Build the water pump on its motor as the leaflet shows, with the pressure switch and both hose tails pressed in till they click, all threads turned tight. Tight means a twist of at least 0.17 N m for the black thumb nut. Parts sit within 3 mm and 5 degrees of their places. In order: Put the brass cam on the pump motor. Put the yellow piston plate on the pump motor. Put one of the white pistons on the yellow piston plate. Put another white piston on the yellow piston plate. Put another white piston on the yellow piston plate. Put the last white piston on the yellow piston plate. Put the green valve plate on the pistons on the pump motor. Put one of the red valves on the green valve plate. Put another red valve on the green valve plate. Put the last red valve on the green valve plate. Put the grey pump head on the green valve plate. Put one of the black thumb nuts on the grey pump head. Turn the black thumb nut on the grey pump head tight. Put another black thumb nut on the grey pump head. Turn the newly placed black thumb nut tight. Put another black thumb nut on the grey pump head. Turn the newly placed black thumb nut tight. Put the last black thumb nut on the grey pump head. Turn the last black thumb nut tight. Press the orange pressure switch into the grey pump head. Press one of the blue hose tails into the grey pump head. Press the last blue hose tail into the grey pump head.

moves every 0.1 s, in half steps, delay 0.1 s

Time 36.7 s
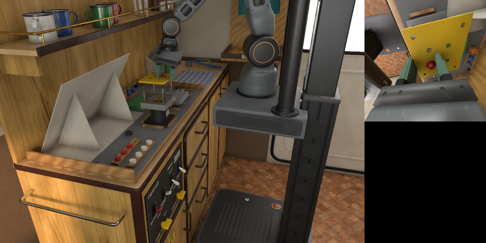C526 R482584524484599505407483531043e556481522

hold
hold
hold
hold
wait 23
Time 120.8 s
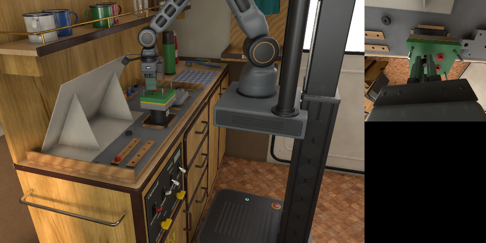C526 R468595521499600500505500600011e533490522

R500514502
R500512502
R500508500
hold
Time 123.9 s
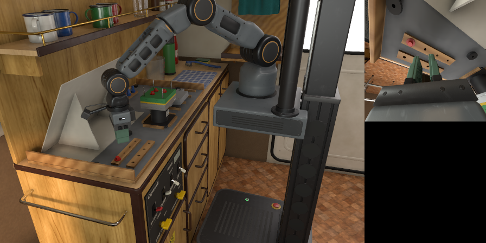C526 R448617456500600500460500592019e512519491

R484518457498490502500
R493508482
hold
hold
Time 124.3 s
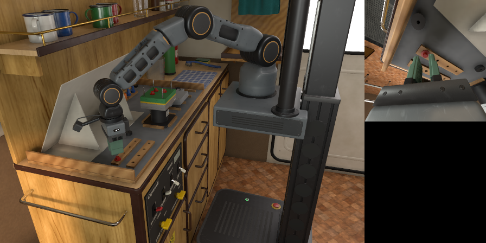C526 R445620448499600500455500589019e509528485

hold
hold
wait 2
R500518500
R500536500
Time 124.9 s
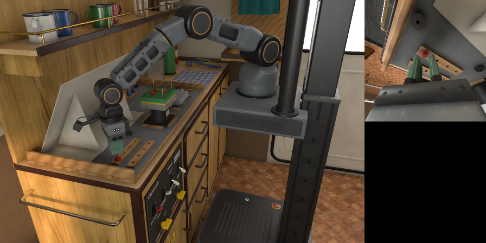C526 R445620448499600500455500589019e509528486

R500538500
R500526500
R500512500
hold
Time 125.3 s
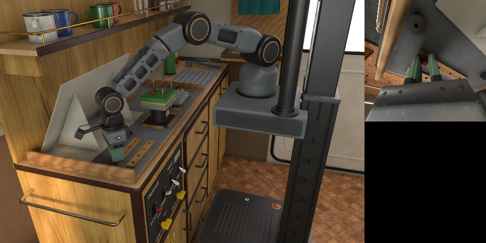C526 R445627448499600500455500589019e508532485

hold
hold
R500500500500500500490
hold
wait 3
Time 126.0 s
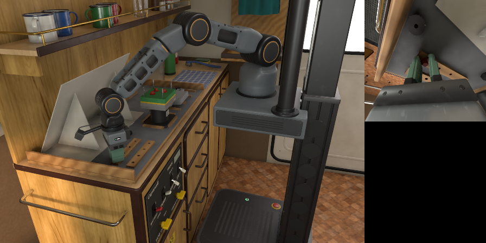C526 R445627448499600500455500589014e508533485

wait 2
R500500500500500500497
R500492500
R500480500
R507464516500502500500
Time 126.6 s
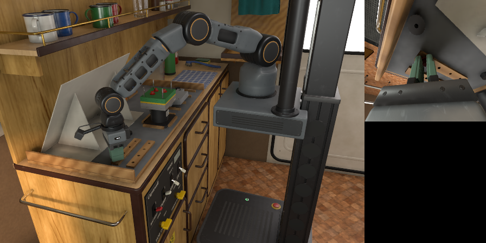C526 R445626448499600500455500589011e508532485

R518452541500508500500
R525444567500514500500
R532446583500518500500
R536450590500520498500
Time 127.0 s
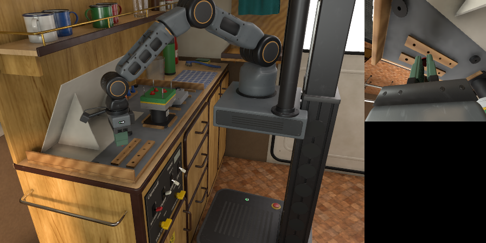C526 R449616458499600500461500592011e511521490

R538452594500520498500
R538450594500520500500
R538450594502520500500
R536452594502520498500
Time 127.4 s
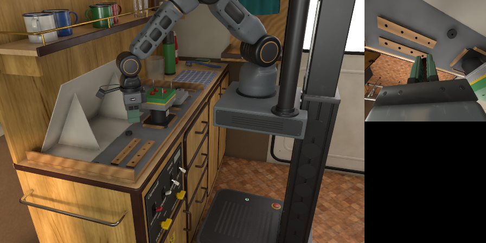C526 R458605478498600499475501597011e519505501

R536452594500522498500
R536452594500522498500
R536450594502520500500
R536452594502520500500
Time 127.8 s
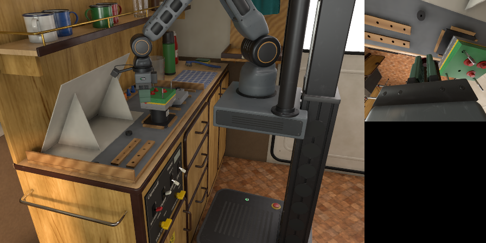C526 R466595498499600499491501600011e529493512

R538456594500520498500
R540478580500516498500
R537512554502510500500
R525526529502506500500
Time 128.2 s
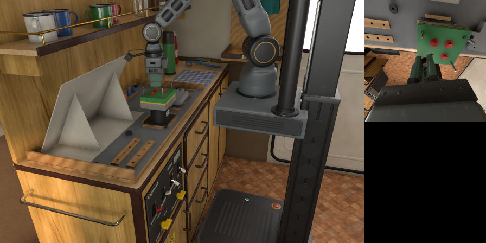C526 R474589516499600499503501600011e540486520

R511516512
hold
R500500500
hold
hold
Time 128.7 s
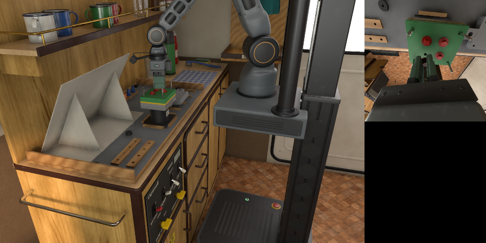C526 R477592519499600500505500600011e541486521

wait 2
R500516500
R500530502
R500528502
R500518500
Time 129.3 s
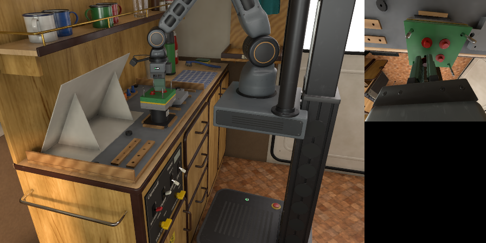C526 R477595519499600500505500600011e539487521

R502514500
R500512500
R500508500
R500502500
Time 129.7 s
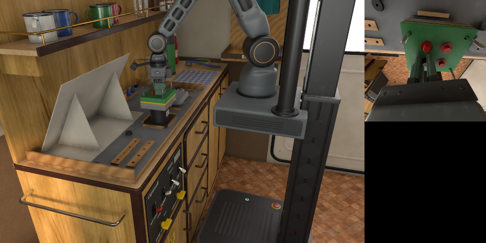C526 R477598519499600500505500600011e536488521

hold
hold
R500502500500500500508
hold
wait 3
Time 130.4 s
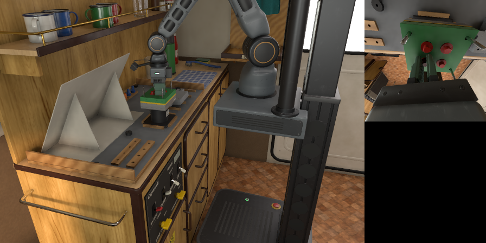C526 R477599519499600500505500600012e536488521

hold
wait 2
R500488500
R500466500
R500452500
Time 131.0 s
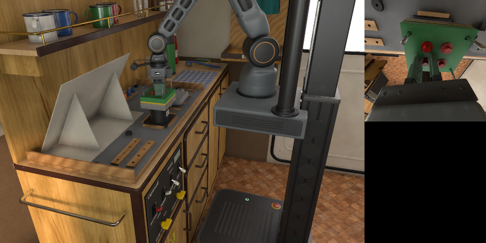C526 R477598519499600500505500600019e537488521

R500450500
R498464500
R500484500
R500496500
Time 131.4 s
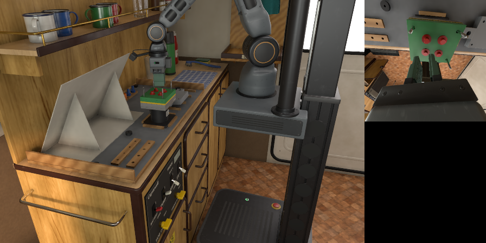C526 R477588519499600500505500600019e543485521

R500500500
hold
R501502516500500500528
R504504546
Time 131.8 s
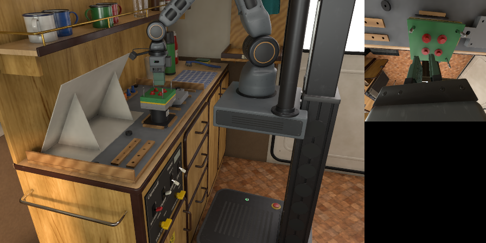C526 R477588519499600500505500600019e543485521

R505508574
R508510594
R511514602500494498500
R513520602500484498500
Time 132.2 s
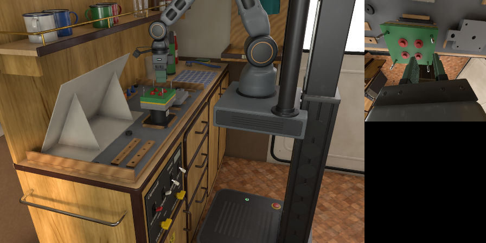C526 R478590535499600500505500600037e543485526

R514528597498470498500
R518534591498456498500
R522540589498444498500
R522544589496436498500
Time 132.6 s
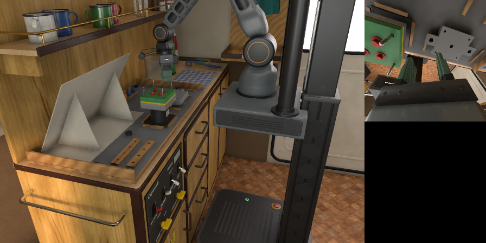C526 R482596556501600498480502598047e539488534

R524546591496432496500
R524548593496432496500
R524548593496432496500
R524548593496432498500
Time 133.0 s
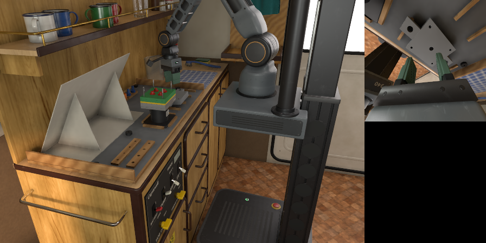C526 R487606575505600496436507577047e534493545

R522544585496436498500
R519538573498446498500
R515530559498456498500
R510522544500468498500
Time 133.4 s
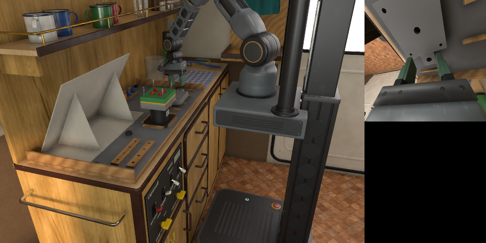C526 R492615592509600496410510543047e531501557

R507512526500480498500
R502504510
hold
hold
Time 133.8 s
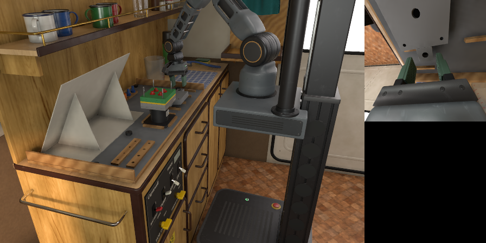C526 R493617597510599496406511531047e530504561

hold
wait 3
R502516500
R504532498
R504540498
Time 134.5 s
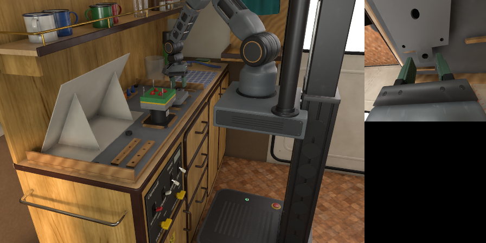C526 R494619597510599496406511531047e529505561

R504536498
R504530500
R504524500
R502514500
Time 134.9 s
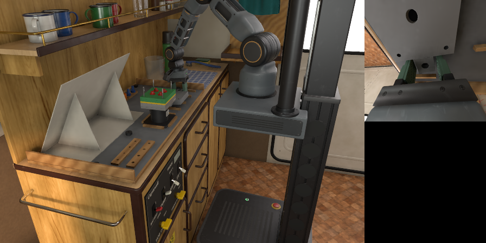C526 R494626597510599496406511531047e527509564

hold
hold
R500500500500500500479
hold
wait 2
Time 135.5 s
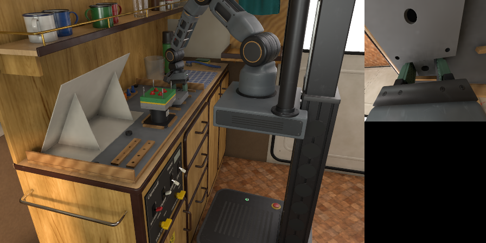C526 R495628597510599496406511531047e526510564

hold
hold
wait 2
R502498498
R502490498
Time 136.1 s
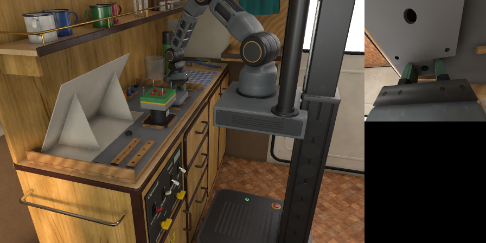C526 R494628597510599497406511531036e526510564

R500480498
R500474500
R498470500
R497448488
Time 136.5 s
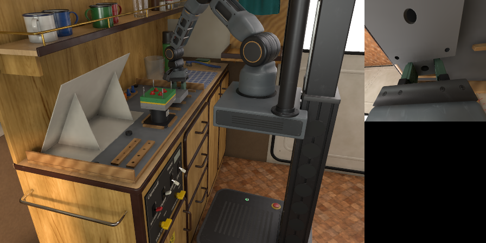C526 R494624597510599497406511531036e527508563

R497422474500500502500
R498406460500500504500
R500404452500500504500
R496404446498500504500
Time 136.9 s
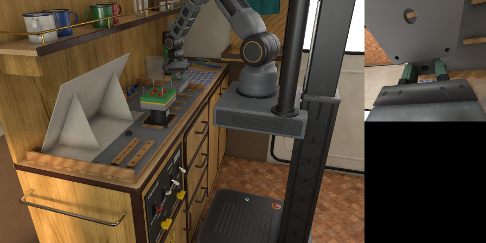C526 R494610592509600498405509531036e533499555

R489408438498500504500
R479420431500500504500
R470432421
R468452409498500504500
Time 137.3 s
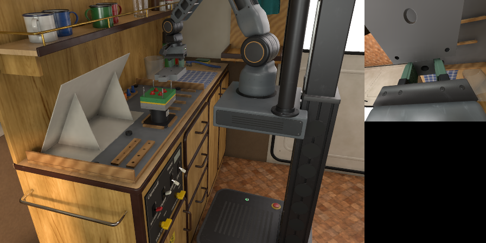C526 R491591579506600499405506531036e543488542

R467470401498500506500
R469486397500500506500
R471494397500500506500
R476498411500500506500
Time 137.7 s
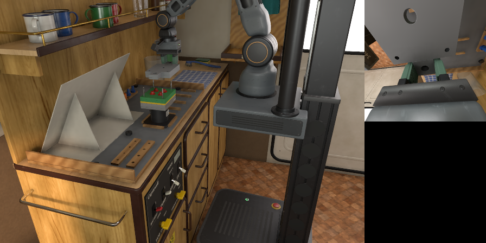C526 R485584559503600500405503531036e547485533

R481500433498500506500
R488500462
hold
hold
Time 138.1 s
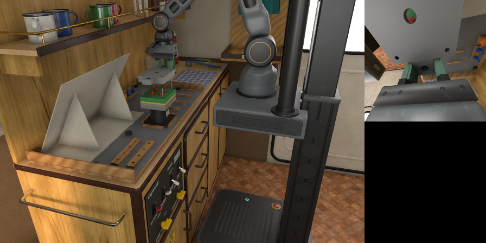C526 R481583544499600500405499531036e547484528

hold
hold
hold
hold
R500512500
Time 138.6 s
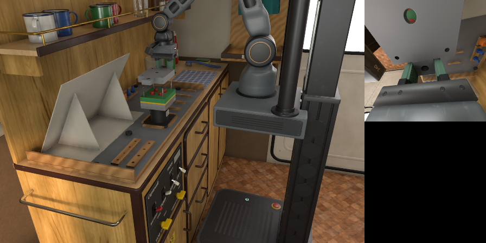C526 R480584544499600500405499531036e547484528

R500526500
R500526500
R502520500
R502514500
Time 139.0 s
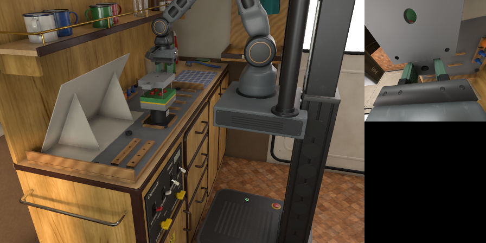C526 R480588544499600500405499531036e545485529

R500510500
hold
R500500500
hold
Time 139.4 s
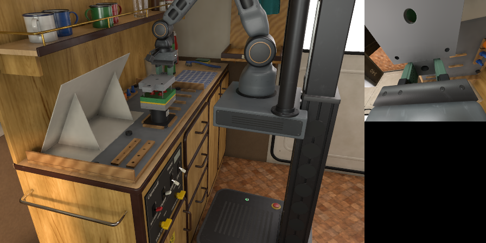C526 R481590544499600500405499531036e543485529

hold
R500510500
R500520500
R500520500
R500512500
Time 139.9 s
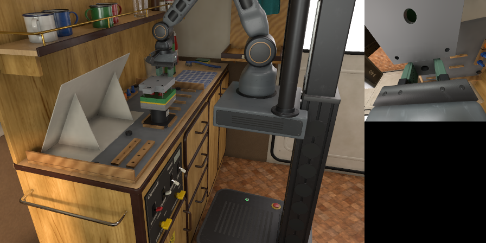C526 R480593544499600500405499531036e542486530

hold
hold
hold
R502510500
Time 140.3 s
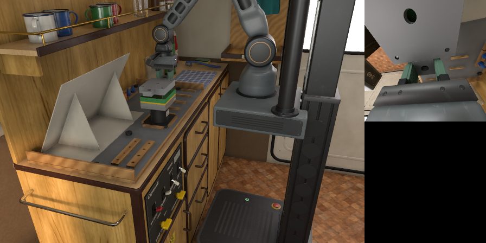C526 R480595544499600500405499531036e541487530

R502520500
R500520500
R500514500
hold
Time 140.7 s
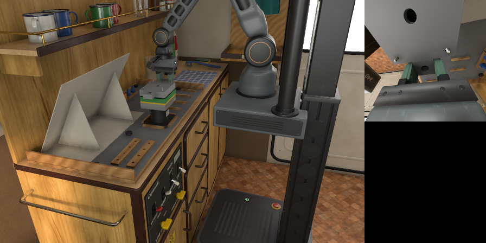C526 R481598544499600500405499531036e539488530

R500502498
hold
R500500500500500500500
hold
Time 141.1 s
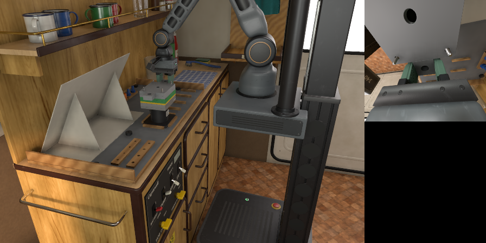C526 R480599544499600500405499531036e538488530

R500502500502500500510
R500502500502500500507
hold
hold
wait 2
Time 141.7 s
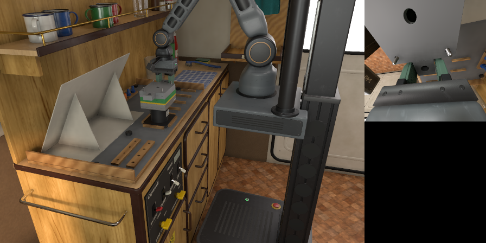C526 R480599544499600500405499531045e538488530

hold
hold
R500498500
R500486500
R500472500
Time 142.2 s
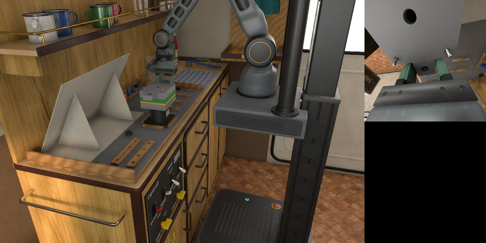C526 R480599544499600501405499531043e538488530

R500468500
R500474500
R500486500
hold
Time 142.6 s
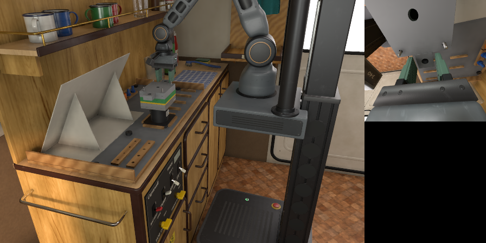C526 R481593544499600501405499531043e542486529

hold
R481482489500496500491
R461466472500490500500
R449470444500482500500
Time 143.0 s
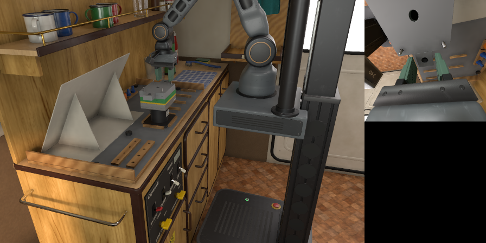C526 R479591543499600501405499530043e542486529

R448486422500476500500
R448496412500474500500
R448498410498474500500
R448498410498476500500
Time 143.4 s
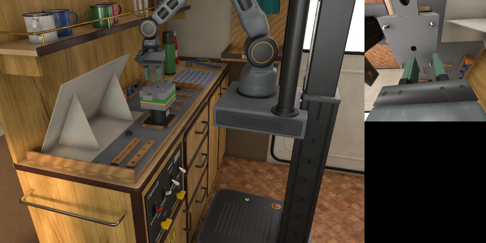C526 R468587528499600501401499515034e537488524

R450498410500476500500
R450498410500474500500
R450504414498474500500
R459530432498474500500
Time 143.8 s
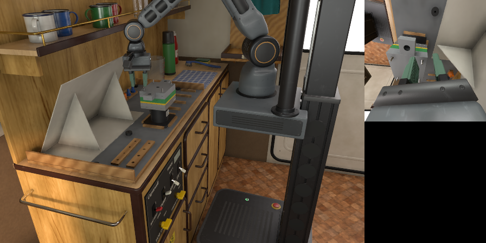C526 R457586509499600501400499496034e529493517

R470560451498474500500
R479584469500474500500
R483596479500474502500
R485602485498474502500
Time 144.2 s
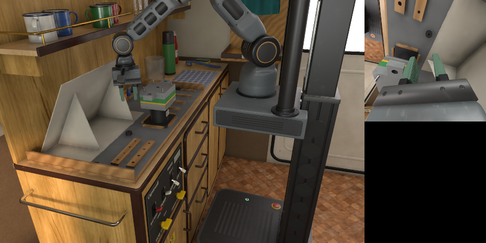C526 R450597497500600500403500477034e519501511

R487598487498476500500
R493580488500478500500
R498558492500480502500
R500528498500488502500
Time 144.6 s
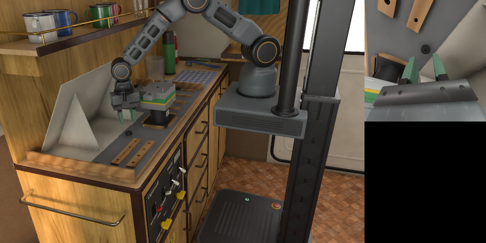C526 R447618494500600500409500459034e510513508

R500508500
hold
hold
hold
